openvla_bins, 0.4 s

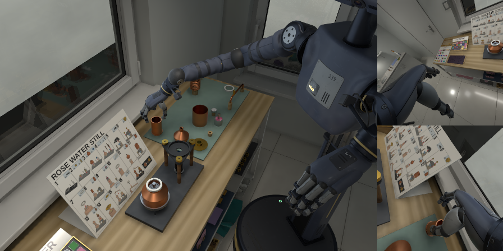R -150 -34 1423, -1 75 66, -97 15 -19, 62, tips 15 8 125, 24 85 126, 7 85 125, -10 40 66, -21 39 60. L 272 147 679, -1 74 67, 94 -21 26, 96, tips 15 12 123, 21 -106 124, 4 -106 125, -13 -107 122, -28 -104 102. Base. Camera 1077, 2 -75 -66

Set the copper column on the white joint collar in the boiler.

124 114 169 128 133 132 165 128 128 128 128 128 128 128 128 128 128 128 128 128 128 128 128 128 128 128 128 128 255 128 128 128 128 128 128 128 128 128 128 128 128 128 128 128 128 128 128
